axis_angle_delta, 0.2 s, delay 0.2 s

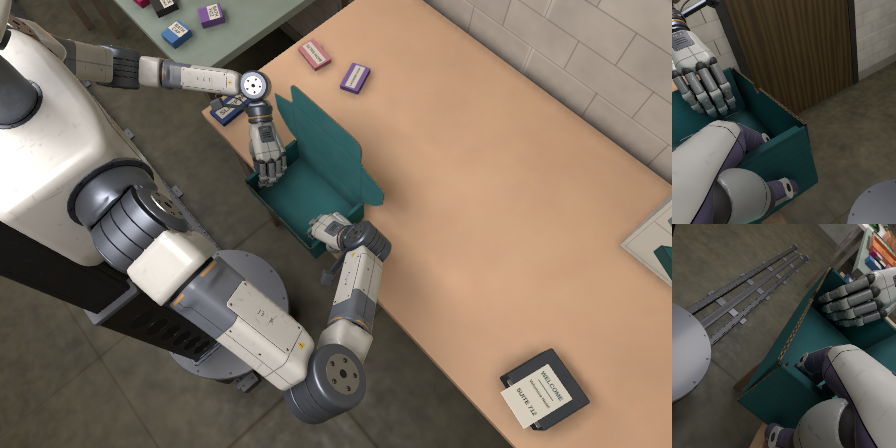R 328 -253 825, -1 5 -100, -11 99 5, 31, tips 15 39 125, 21 85 125, 4 84 126, -13 81 122, -28 76 109. L 321 12 827, -43 -9 -90, 21 96 -19, 2, tips 19 -56 122, 20 -75 125, 4 -71 125, -12 -67 121, -28 -68 109. Camera 140 -618 1933, 20 33 -92, 75 -66 -7

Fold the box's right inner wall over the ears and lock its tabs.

right position: 0.2 -0.2 0.2; rotation: 0.34 -0.39 -0.85 0.1; gripper: 1.8; thumb: 0.0 1.1 -0.4; index: 0.0 -0.7 0.0; middle: 0.0 -0.5 -0.1; ring: 0.1 0.0 0.0; little: 0.0 0.3 0.0
left position: -0.4 0.4 -1.0; rotation: 0.41 0.91 -0.05 4.1; gripper: 0.0; thumb: 0.1 -2.8 -1.9; index: 0.0 2.2 -0.6; middle: 0.1 1.0 -0.4; ring: 0.0 0.3 -0.1; little: 0.0 0.0 0.0
